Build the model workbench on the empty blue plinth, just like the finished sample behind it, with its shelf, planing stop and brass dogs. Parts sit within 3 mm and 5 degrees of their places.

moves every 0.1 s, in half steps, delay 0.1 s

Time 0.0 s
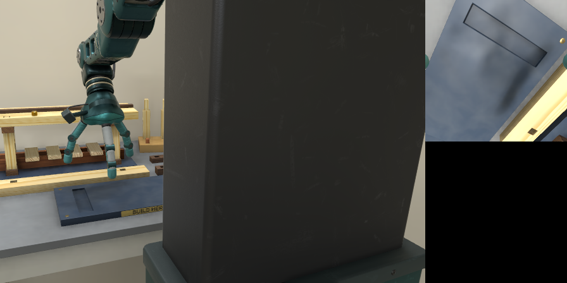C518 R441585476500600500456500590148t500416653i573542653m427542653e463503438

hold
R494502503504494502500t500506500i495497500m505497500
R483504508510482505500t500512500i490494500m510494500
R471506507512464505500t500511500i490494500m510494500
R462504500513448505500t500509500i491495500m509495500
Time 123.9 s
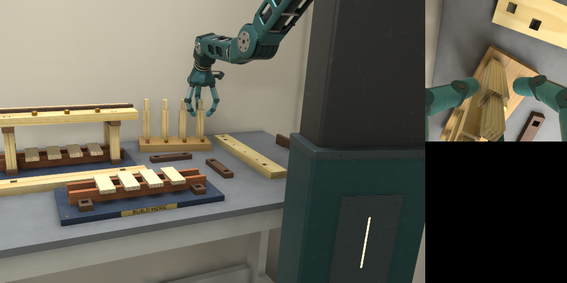C518 R495582598500600500521500402041t500471653i525514652m475514652e531516524

Rt500505500i496498500
Rt500505500i496498500m504498500
Rt500505500i496498500m504498500
Rt500505500i496498500
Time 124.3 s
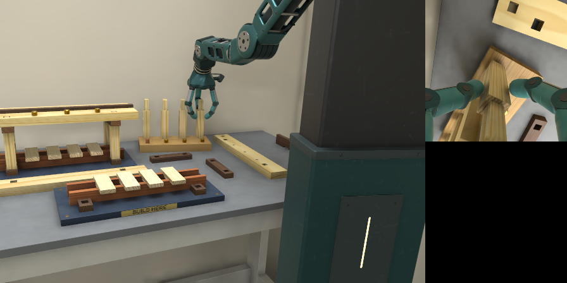C518 R495583598500600500521500402030t500478653i521512652m480512652e532517524

Rt500505500i496498500m504498500
Rt500501500i499500500m501499500
Rt500504498i494497497m505497498
Rt500507496i489494494m510494495
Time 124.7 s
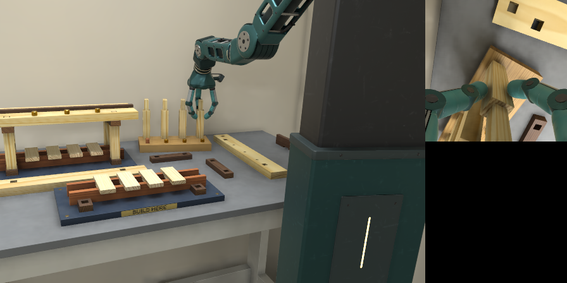C518 R495583598500600500521500402026t500481653i519511653m481511653e532517523

Rt500511495i485492493m514492493
Rt500509496
hold
hold
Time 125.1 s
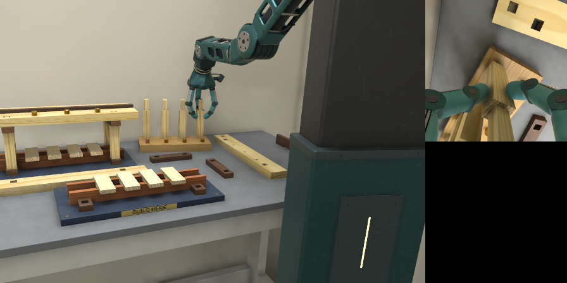C518 R495583597500600500521500402022t500483651i518510652m482510652e532517523

R500482500
R500462500i486493493m513493493
R496448492
R490448476498498499500
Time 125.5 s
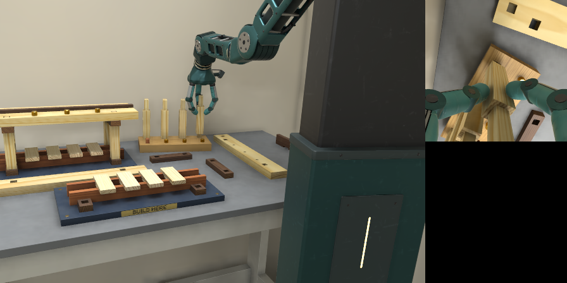C518 R494577597500600501521501402022t500483651i518510652m483510652e532518522

R479462446498496499500
R465478417498496499500
R456490396498496499500
R451492385498494499500t500507497i486493493m513494494
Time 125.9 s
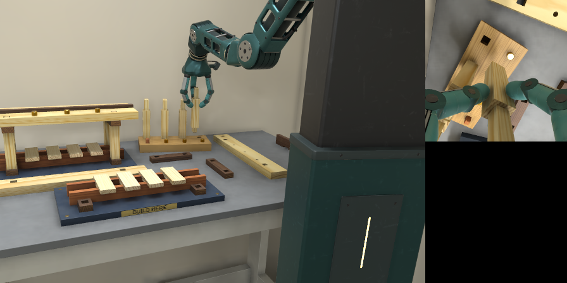C518 R488571582500600500524500403022t500483651i518510652m483510652e531524512

R451494381498494499500i486493493m513494494
R450494382497494500500i486494493m513494493
R450494382496494499500i486494493m514494493
R450494382496494499500i486494493m514494493
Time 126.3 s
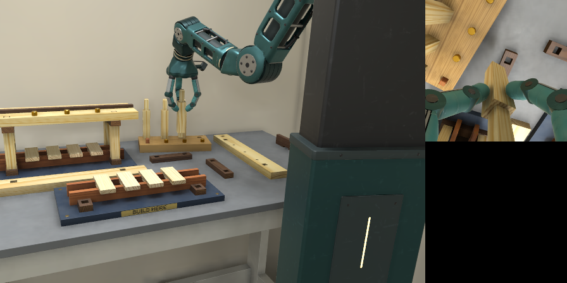C518 R476569554500600499529499404022t500483651i518510652m483510652e531530499

R449494381i486494493m514494493
R450494382498494499500i486494493m514494493
R450494382498494499500i485494493m514494493
R450494382497494500500i485494493m514495493
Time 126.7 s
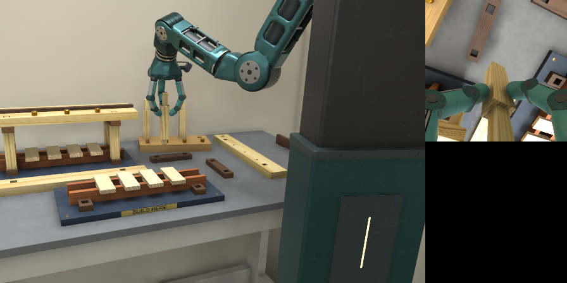C518 R467568533501600499532499405022t500483651i518510652m483510652e528532489

R450492382497494500500i485494493m514495493
R451492385497494500500i485494493m514495493
R449492384496494499500i485494493m514495493
R450494382496494499500i485494493m514495493
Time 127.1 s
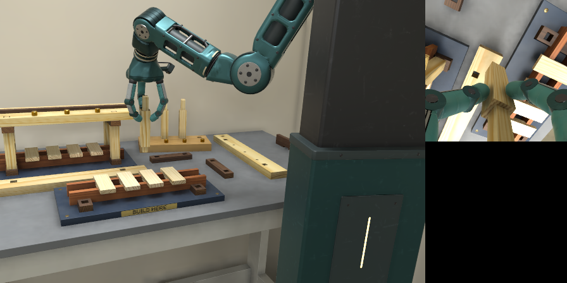C518 R457567508501600497536497407022t500483651i518510652m483510651e524531480

R450492382497494500500i485494493m514495493
R452492384498494499500i485495493m514495494
R450492382498494499500i485495493m514495494
R450494382497496500500i485495493m514495494
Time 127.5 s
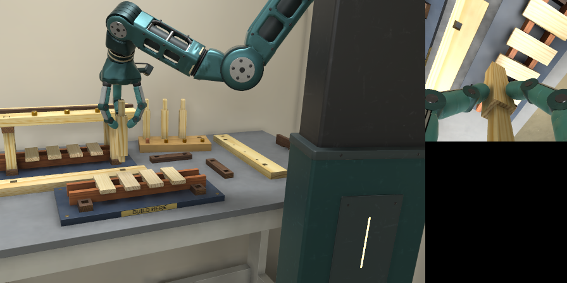C518 R446565484502600496540496408022t500483651i518510652m483510651e516527471

R451492385497496500500i485495493m514495493
R453494392497494500500t500506497i485495493m515495493
R463506413i485495493m515495493
R474522436499496502500i485495493m515495493
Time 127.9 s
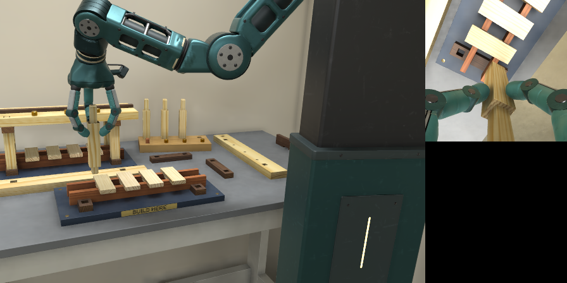C518 R437565462502600496543495410022t500483651i518510652m483510651e507520461

R486538464i485495493m515495494
R495550487i484495493m515495494
R500546500i484495493m515495494
R502532501i484495493m515495493
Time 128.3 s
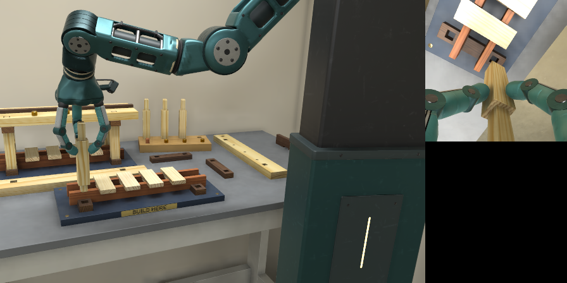C518 R435575457501600495544495410022t500483651i518510652m483510652e506519459

R500514500i484495493m515495493
Rt500506498i484495493m515495493
R500500500i484495493m515495493
Ri484495493m515495493
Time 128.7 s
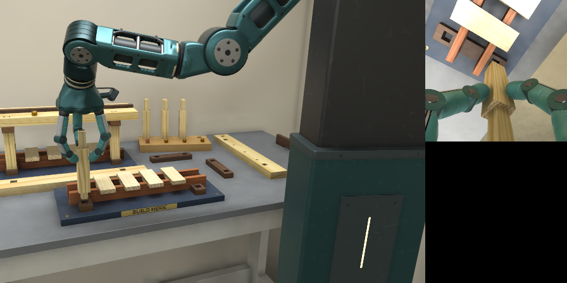C518 R435576457501600495544495410022t500483652i518510652m483510652e506519459

Ri484495492m515495492
R500504503498502499500i484495492m515495492
R500508503i484495493m515496493
R500508500501502498500i485496493m515496493
